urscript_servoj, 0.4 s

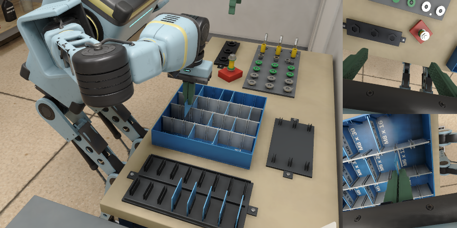R joints 136 46 -99 129 -80 85 -7, 388 -171 108, 0 0 -100, -100 1 0, 1. L joints 150 56 -92 115 -65 103 -118, 419 260 245, -1 0 -100, 0 -100 0, 110. Torso joints 361. Base. Camera 605 -908 631, -27 75 -60, 94 34 0
servoj([2.3756, 0.8004, -1.7222, 2.2544, -1.3911, 1.4889, -0.1298]) # right
rq_move(253) # right
servoj([2.6110, 0.9718, -1.6064, 2.0148, -1.1350, 1.7957, -2.0528]) # left
rq_move(0) # left
set_torso([0.361])
set_base([0.000, 0.000, 0.0000])

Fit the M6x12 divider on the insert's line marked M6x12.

servoj([2.3660, 0.8052, -1.7287, 2.2593, -1.4072, 1.4840, -0.1293]) # right
rq_move(255) # right
set_base([0.000, 0.000, 0.0001])
